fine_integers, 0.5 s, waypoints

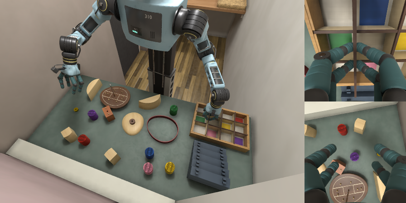R 491 -242 1174, 50 0 -87, -1 -100 0, 63, tips 19 -40 131, 19 40 131, -19 40 131, -19 -40 131. L 166 468 928, 0 2 -100, -14 99 2, 0, tips 19 6 130, 19 -8 131, -19 -7 130, -19 7 130. Base. Camera 731 388 1769, -49 -29 -82, -47 88 -3
49095,-24196,117380,30336,-188,8111,6347,1856,-3977,13105,1857,3990,13128,-1857,3990,13128,-1857,-4006,13110,16586,46801,92750,-2227,31309,305,0,1878,650,12989,1857,-788,13067,-1857,-731,13024,-1857,712,12984,0,0,0

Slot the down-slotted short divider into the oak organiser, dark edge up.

49097,-24203,117380,30327,-183,8108,6369,1856,-4023,13115,1857,3981,13142,-1857,3981,13142,-1857,-4010,13143,16574,46748,90735,-2226,31295,301,57,1877,-1848,11482,1857,3038,9995,-1857,2869,10161,-1857,-2862,10179,-12,-4,-1
